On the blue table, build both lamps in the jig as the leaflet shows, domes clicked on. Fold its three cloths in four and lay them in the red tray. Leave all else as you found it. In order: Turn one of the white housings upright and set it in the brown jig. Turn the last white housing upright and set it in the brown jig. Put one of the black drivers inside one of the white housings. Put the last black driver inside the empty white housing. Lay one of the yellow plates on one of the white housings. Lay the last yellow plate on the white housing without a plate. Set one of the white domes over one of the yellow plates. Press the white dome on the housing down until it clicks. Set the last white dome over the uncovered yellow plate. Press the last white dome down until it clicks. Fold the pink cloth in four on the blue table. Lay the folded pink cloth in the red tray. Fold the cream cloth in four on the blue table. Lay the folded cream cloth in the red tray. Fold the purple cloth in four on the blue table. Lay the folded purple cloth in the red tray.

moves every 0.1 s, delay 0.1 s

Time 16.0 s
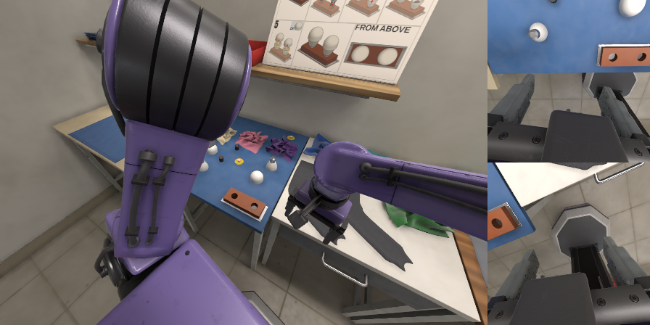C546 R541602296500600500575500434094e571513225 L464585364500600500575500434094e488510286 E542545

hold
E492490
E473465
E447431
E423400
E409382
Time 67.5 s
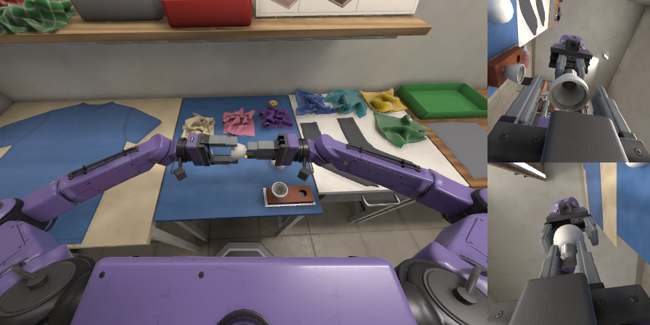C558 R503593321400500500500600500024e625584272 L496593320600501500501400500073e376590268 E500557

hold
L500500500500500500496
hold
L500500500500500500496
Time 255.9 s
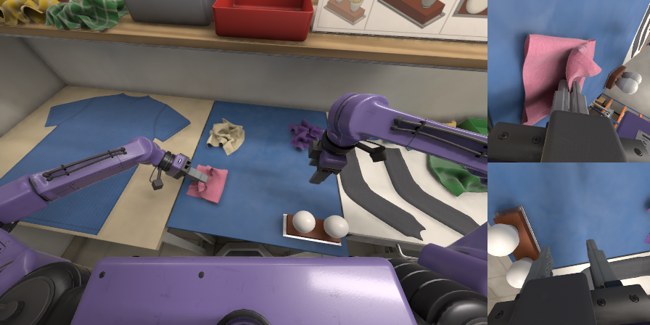C558 R553606309500600500519500598050e626557270 L466634317577561485560421488016e371577264 E500557

L506492499
L506492499500500500514
L506492499
L505493498500500500512
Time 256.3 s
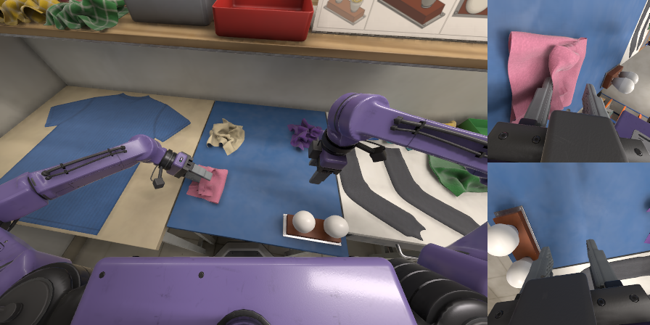C558 R553606309500600500519500598050e626557270 L468631317577561485560421488044e372576265 E500557

hold
L502498499
hold
hold
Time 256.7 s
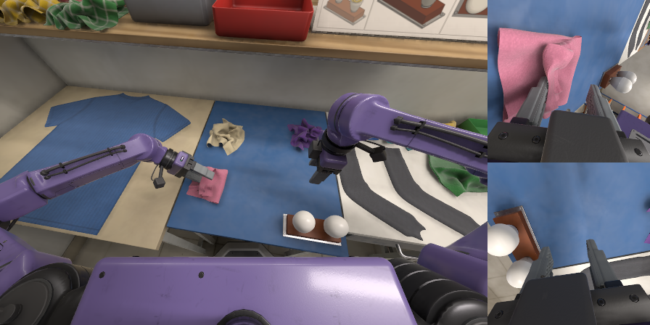C558 R553606309500600500519500598050e626557270 L469630316577562485560421488056e372576265 E500557

L496499501501500504506
L491498502502500508514
L488497502503500513500e500496499
L487497502503500517510e500495501
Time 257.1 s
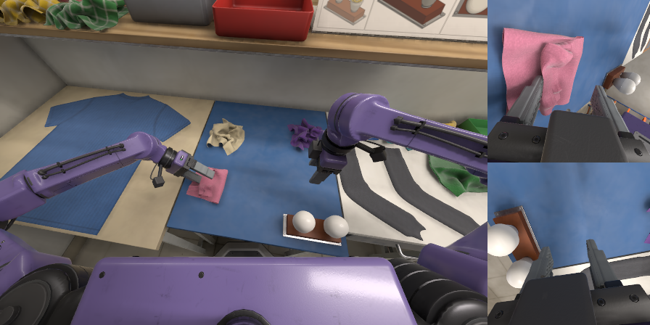C558 R553606309500600500519500598050e626557270 L467630317572568486566426487070e371575264 E500557

L487497502503500519500
L488497503504500520508
L490498502504500520500
L493499501504500519500
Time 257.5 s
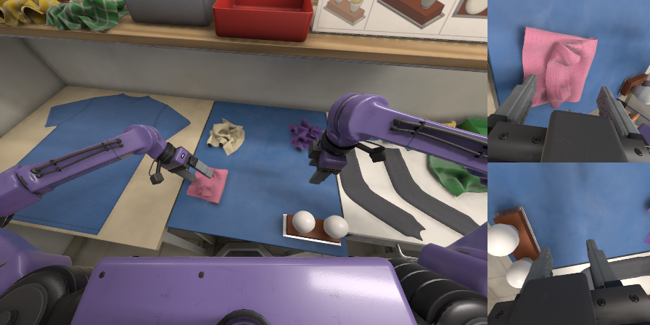C558 R553607309500600500519500598050e626557270 L463629318555583489582444484088e372572266 E500557

L496500501502500513500
hold
hold
hold
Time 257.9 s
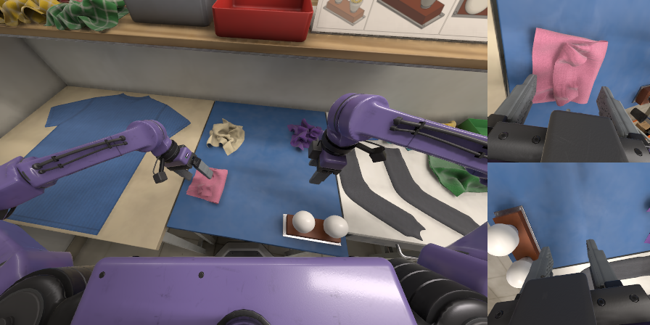C558 R553607309500600500519500598050e626557270 L462629318545589491587454483088e373571269 E500557

L500500499501500502500
L501501499501500504500
L502502498502500506500
L503503498502500508500
L503504497502500511500
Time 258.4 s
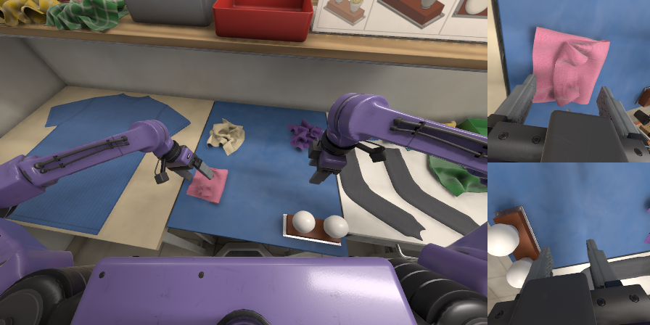C558 R553607309500600500519500598050e626557270 L462629318540591492590459483088e374570271 E500557

L504504497502500513500
L504505496503500514500
L504505496503500514500e513496520
L504504496503500514500
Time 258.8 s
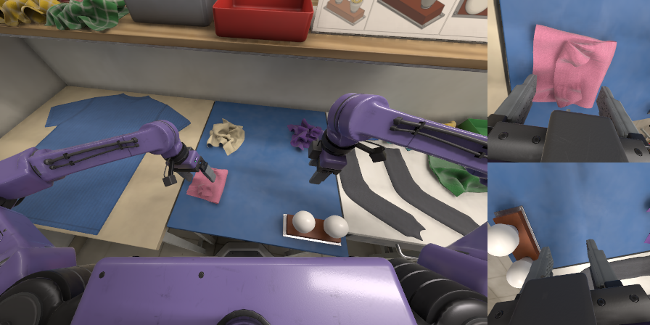C558 R553607309500600500519500598050e626557270 L463631316526597495595474482088e378568277 E500557

L504504496503500514500
L503505497503500514500
L502506497503500514500
L501506498503500514500
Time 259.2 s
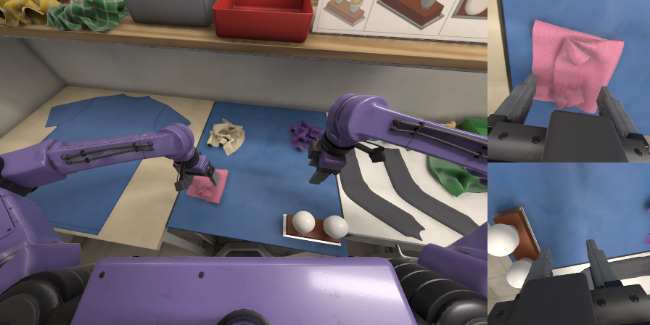C558 R553607309500600500519500598050e626558270 L464633315511599498598489481088e382566283 E500557

L500506498503500514500
L500506498502500513500
L500507499502500512500
L498507499501500509500
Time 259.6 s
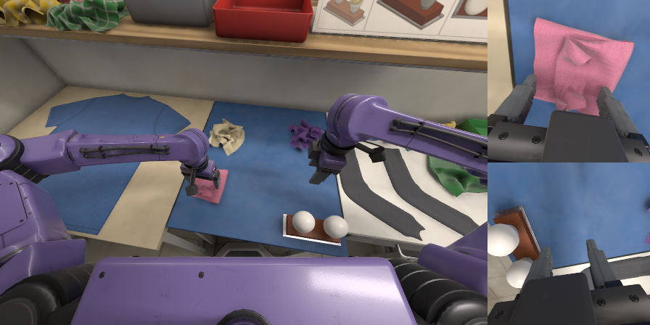C558 R553607309500600500519500598050e626557270 L465635314492600502598508481088e391562292 E500557

L495507501501501506500
L492505501
L490503502e494505495
L487501502e489505491
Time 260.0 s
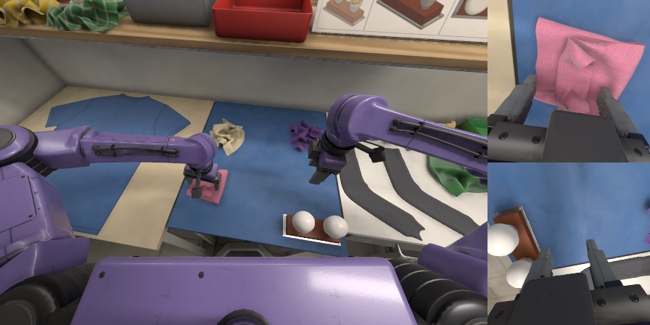C558 R553607309500600500519500598050e626558270 L463637315485599503597515481088e392562292 E500557

L485500502e487505489
L484499503
L484500503
L483500503
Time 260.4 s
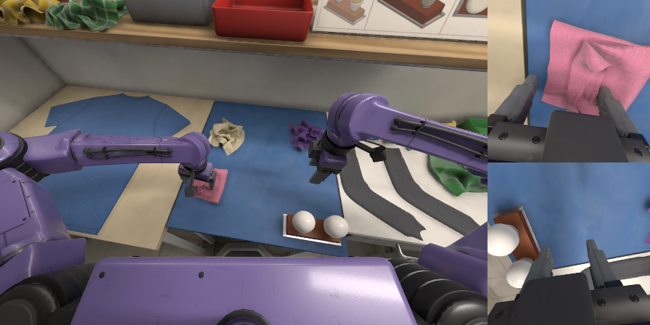C558 R553606309500600500519500598050e626557270 L458637316485599503597515481088e388563289 E500557

L483500503
L483500503
L484500503
L489500502
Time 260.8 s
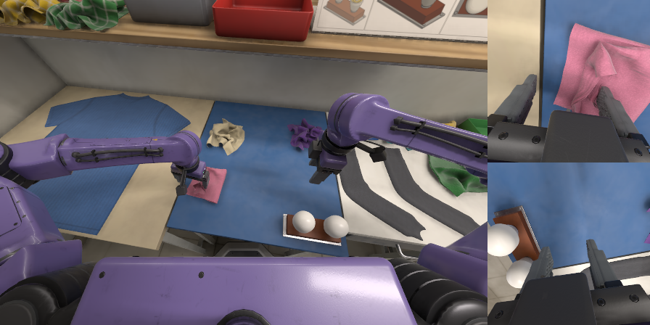C558 R553606309500600500519500598050e626557270 L452637317485599503597515481088e384563284 E500557

hold
hold
L500500500
hold
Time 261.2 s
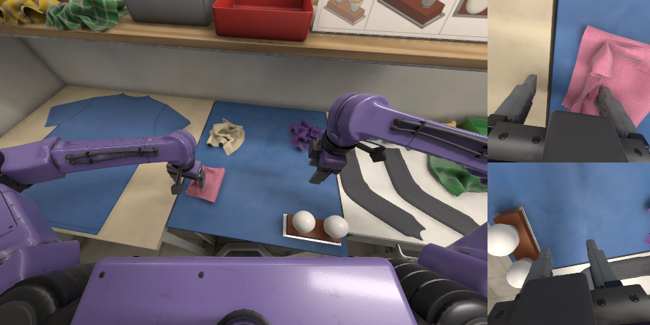C558 R553606309500600500519500598050e626557270 L450637317485599503597515481088e383563283 E500557

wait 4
L499497499
L498494498
L495491499
L492491500
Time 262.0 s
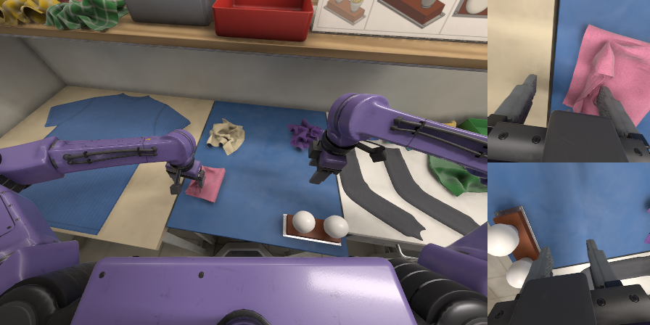C558 R553606309500600500519500598050e626557270 L449636317485599503597515481088e382562282 E500557

L489492502e492502490
L486494502
L483497503
L481499504
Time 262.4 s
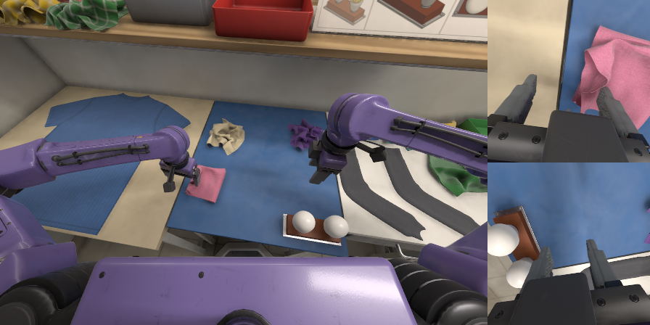C558 R553606309500600500519500598050e626557270 L444633317485599503597515481088e379563278 E500557

L480500504
L482501504
L487501502
hold
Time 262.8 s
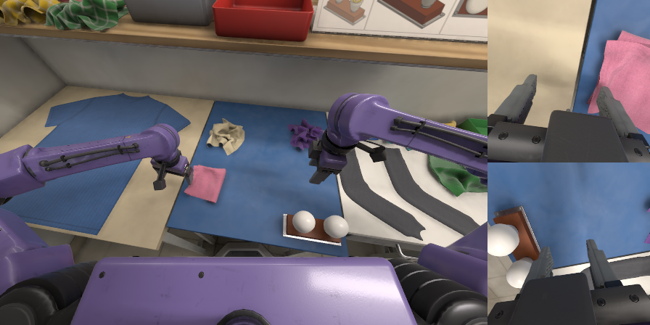C558 R553606309500600500519500598050e626557270 L438633319485599503597515481088e376564274 E500557

hold
hold
L503495500500500500496
L507490500500500498500
L515486500500500497496
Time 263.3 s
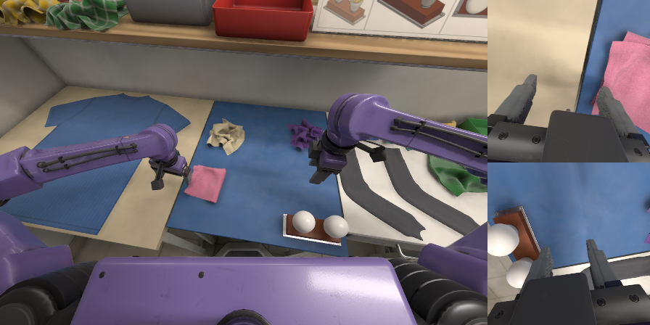C558 R553606309500600500519500598050e626557270 L438633319485599503597515481084e376564273 E500557

L524486499499500496500
L535490498499500497496e515492522
L543496497499500497500e521494529
L548500496499499497496e526496533
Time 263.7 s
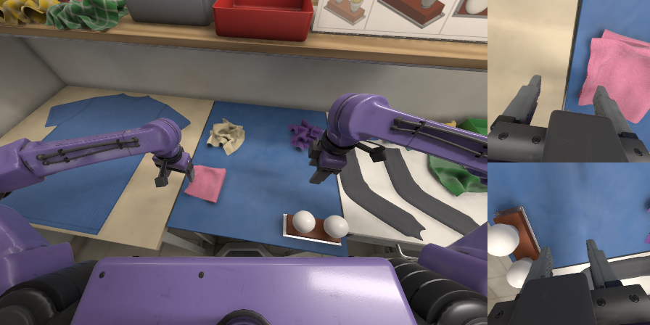C558 R553606309500600500519500598050e626557270 L445629319489599502597511481076e379561277 E500557

L550501495499500496500
L550501495500500496496
L549501495500500496500
L544504496500500497496e529498525
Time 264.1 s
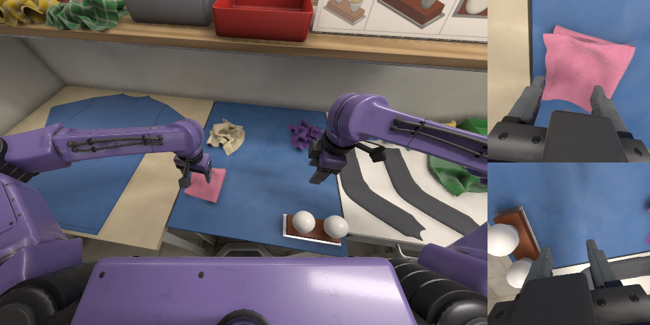C558 R553606309500600500519500598050e626557270 L462629317493600501598508481068e389559289 E500557

L537508496e525503521
L526511497500500498496
L517512497
L508508499500500499496
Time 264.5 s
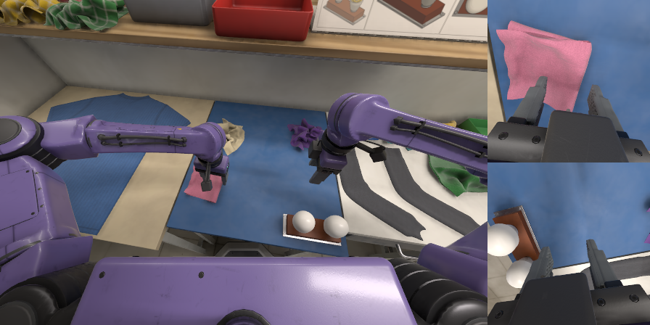C558 R553606309500600500519500598050e626557270 L477631315495600501598505481060e399559298 E500557

L503505499
L500501500500500500496
hold
L500499500500500500496
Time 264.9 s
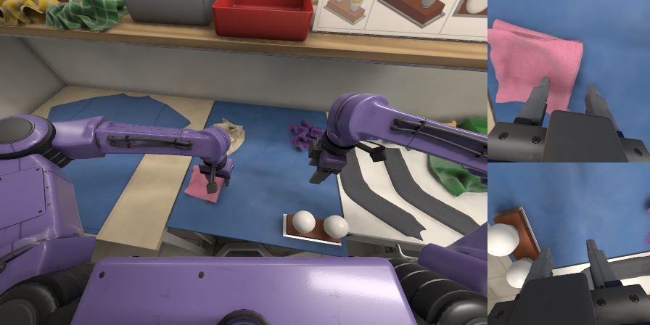C558 R553606309500600500519500598050e626557270 L478633315496600501598504481052e400560298 E500557

hold
L500500500500500500496
hold
L500500500500500500496
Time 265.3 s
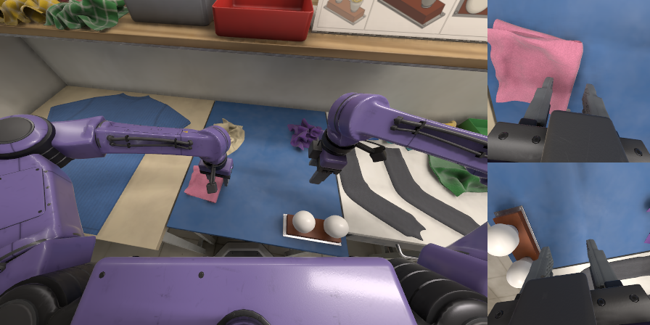C558 R553606309500600500519500598050e626557270 L478633315496600501598504481044e400560298 E500557

hold
L500500500500500500496
L500505500
L500510500
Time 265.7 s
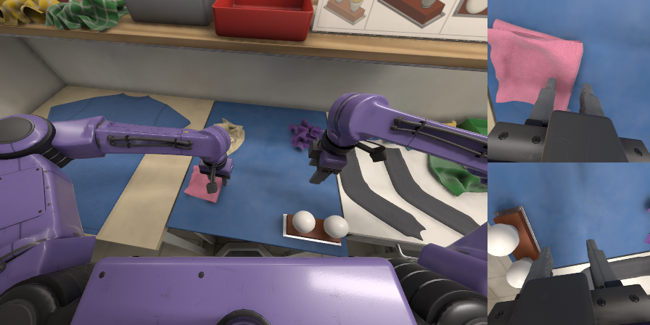C558 R553606309500600500519500598050e626557270 L478633315496600501598504481036e400560298 E500557

L500514500
L500514500
L500512500
L500509500e499509501
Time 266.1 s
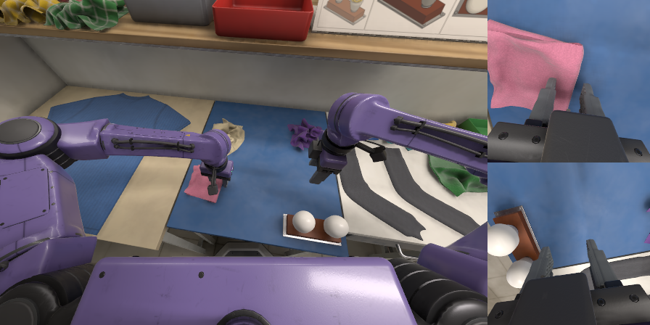C558 R553606309500600500519500598050e626557270 L478638315495600500598505481036e401562299 E500557

L499506500e498507500
L499505500500500500496
L498503500
L498501500500500500496
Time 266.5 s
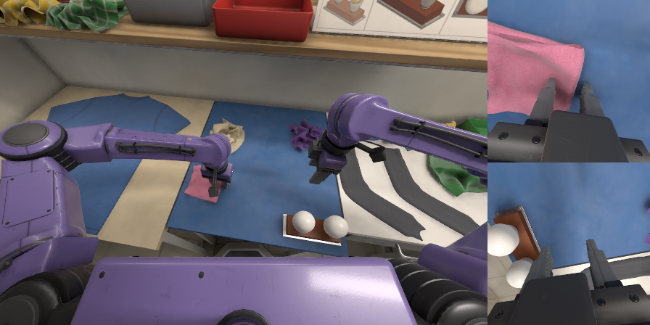C558 R553607309500600500519500598050e626557270 L478640315495600501598505481033e401564299 E500557

L497501501
L496501501500500500496
L495501501
L495501501500500500496
